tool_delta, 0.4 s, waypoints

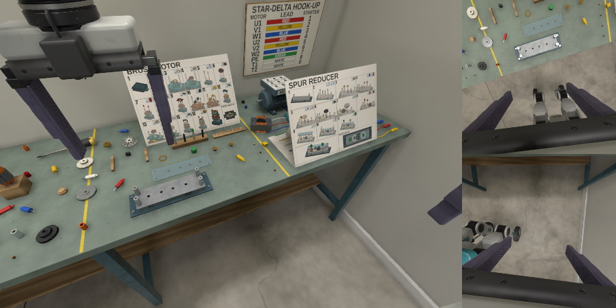R 405 290 183, 0 100 0, 97 0 25, 128. L -172 207 248, 0 100 0, 97 0 25, 128. Base. Head -14 43. Camera 536, 0 69 73, 100 0 0

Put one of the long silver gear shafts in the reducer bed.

R501499500 L500499500500500500500 B619504542
